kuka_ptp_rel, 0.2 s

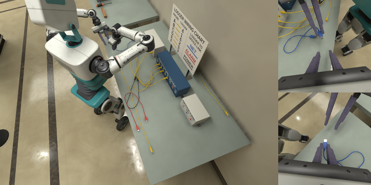R joints 98 27 -98 113 -84 60 -3, 382 34 95, 2 39 -92, 100 -4 1, 16. L joints 103 54 -109 108 -58 64 -64, 404 139 91, -15 -48 -87, -96 30 0, 38. Torso joints 356. Base. Camera -229 -737 973, 35 32 -88, 57 -82 -7

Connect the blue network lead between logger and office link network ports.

R: PTP_REL {A1 2.95, A2 -0.21, A3 -2.21, A4 8.55, A5 -10.17, A6 -0.33, A7 28.27}
R: GRIP(0.0)
L: PTP_REL {A1 -3.80, A2 -12.35, A3 3.34, A4 -13.13, A5 3.70, A6 7.01, A7 -12.94}
